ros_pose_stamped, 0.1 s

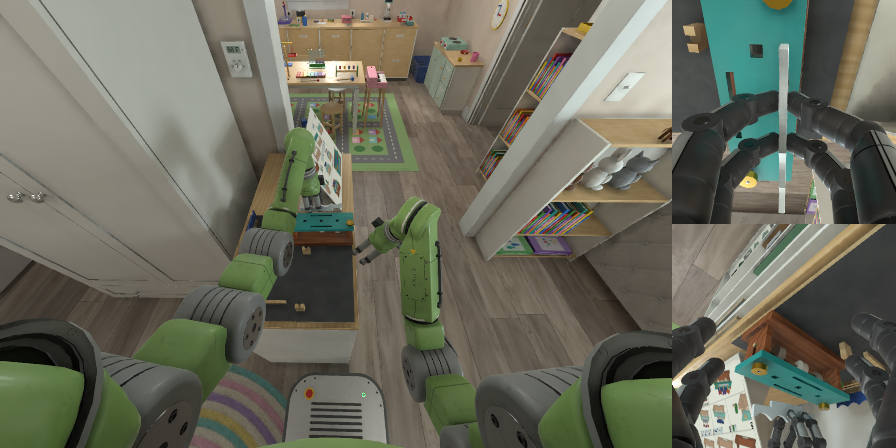R 505 -108 163, 34 24 -91, -71 70 -8, 100, tips 18 -58 147, 18 58 147, -18 58 147, -18 -58 147. L 670 79 155, 0 -10 -100, 100 4 0, 0, tips 18 7 146, 18 -8 146, -18 -8 146, -18 7 146. Base. Camera 121 -11 749, 62 2 -78, 2 -100 -1
right_pose: {position: {x: 0.5053, y: -0.1083, z: 0.1626}, orientation: {x: -0.384, y: 0.898, z: 0.046, w: 0.210}}
right_gripper: {position: 0.0997}
right_thumb: {thumb_x: 0.0179, thumb_y: -0.0577, thumb_z: 0.1467}
right_index: {index_x: 0.0184, index_y: 0.0579, index_z: 0.1470}
right_middle: {middle_x: -0.0184, middle_y: 0.0583, middle_z: 0.1470}
right_ring: {ring_x: -0.0184, ring_y: -0.0580, ring_z: 0.1470}
left_pose: {position: {x: 0.6700, y: 0.0787, z: 0.1545}, orientation: {x: 0.694, y: 0.719, z: -0.036, w: 0.034}}
left_gripper: {position: 0.0000}
left_thumb: {thumb_x: 0.0183, thumb_y: 0.0065, thumb_z: 0.1457}
left_index: {index_x: 0.0184, index_y: -0.0084, index_z: 0.1461}
left_middle: {middle_x: -0.0184, middle_y: -0.0081, middle_z: 0.1459}
left_ring: {ring_x: -0.0184, ring_y: 0.0070, ring_z: 0.1459}
base: {forward: 0.0000, left: 0.0000, turn_left: 0.000}

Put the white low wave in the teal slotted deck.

right_pose: {position: {x: 0.5053, y: -0.1080, z: 0.1626}, orientation: {x: -0.384, y: 0.898, z: 0.047, w: 0.210}}
right_gripper: {position: 0.1003}
right_thumb: {thumb_x: 0.0179, thumb_y: -0.0573, thumb_z: 0.1466}
right_index: {index_x: 0.0184, index_y: 0.0586, index_z: 0.1469}
right_middle: {middle_x: -0.0184, middle_y: 0.0584, middle_z: 0.1469}
right_ring: {ring_x: -0.0184, ring_y: -0.0583, ring_z: 0.1469}
left_pose: {position: {x: 0.6701, y: 0.0773, z: 0.1437}, orientation: {x: 0.697, y: 0.715, z: -0.037, w: 0.038}}
left_thumb: {thumb_x: 0.0183, thumb_y: -0.0211, thumb_z: 0.1270}
left_index: {index_x: 0.0184, index_y: 0.0321, index_z: 0.1158}
left_middle: {middle_x: -0.0184, middle_y: 0.0313, middle_z: 0.1167}
left_ring: {ring_x: -0.0184, ring_y: -0.0318, ring_z: 0.1171}
base: {forward: -0.0002, left: 0.0001, turn_left: 0.000}
